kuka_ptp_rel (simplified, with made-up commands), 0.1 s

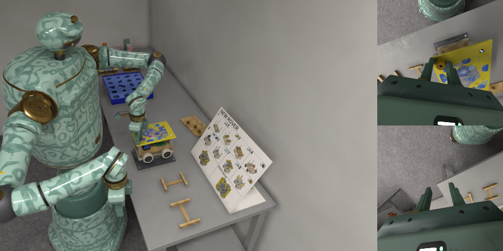R joints 47 75 -42 122 120 -118 66, 373 -368 222, 1 0 -100, -26 97 0, 42. L joints 93 20 -104 121 108 -94 129, 328 42 174, 0 0 -100, 3 100 0, 30. Torso joints 367. Base. Camera 619 -930 1008, -5 80 -59, 99 11 6

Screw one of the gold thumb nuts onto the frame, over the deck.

R: PTP_REL {A1 -0.09, A2 0.08, A3 0.04, A4 0.02, A5 -0.05, A6 0.12, A7 -0.11}
L: PTP_REL {A1 -0.03, A2 -0.05, A3 0.02, A4 0.00, A5 0.00, A6 -0.05, A7 0.08}
